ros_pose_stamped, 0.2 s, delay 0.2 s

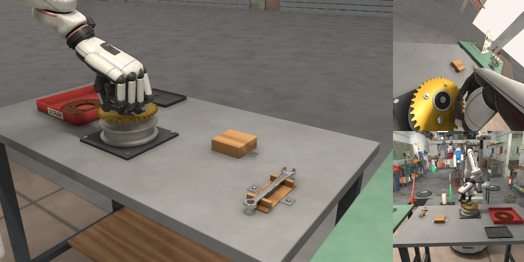R 530 -28 81, 1 1 -100, 49 -87 0, 0, tips 24 51 154, 26 80 156, 9 62 99, -14 57 89, -30 56 80. Base. Camera 18 -751 409, 66 64 -39, 69 -73 -1
pose: {position: {x: 0.5295, y: -0.0277, z: 0.0811}, orientation: {x: -0.968, y: -0.251, z: -0.007, w: 0.003}}
gripper: {position: 0.0000}
thumb: {thumb_x: 0.0244, thumb_y: 0.0512, thumb_z: 0.1542}
index: {index_x: 0.0259, index_y: 0.0796, index_z: 0.1562}
middle: {middle_x: 0.0093, middle_y: 0.0617, middle_z: 0.0988}
ring: {ring_x: -0.0139, ring_y: 0.0571, ring_z: 0.0886}
little: {little_x: -0.0301, little_y: 0.0564, little_z: 0.0795}
base: {forward: 0.0000, left: 0.0000, turn_left: 0.000}

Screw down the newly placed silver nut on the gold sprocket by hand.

pose: {position: {x: 0.5292, y: -0.0245, z: 0.0791}, orientation: {x: -0.987, y: 0.158, z: -0.002, w: 0.001}}
gripper: {position: 0.0006}
thumb: {thumb_x: 0.0243, thumb_y: 0.0534, thumb_z: 0.1530}
index: {index_x: 0.0261, index_y: 0.0771, index_z: 0.1550}
middle: {middle_x: 0.0093, middle_y: 0.0623, middle_z: 0.0972}
ring: {ring_x: -0.0139, ring_y: 0.0581, ring_z: 0.0866}
little: {little_x: -0.0295, little_y: 0.0566, little_z: 0.0782}
base: {forward: 0.0001, left: 0.0000, turn_left: 0.000}
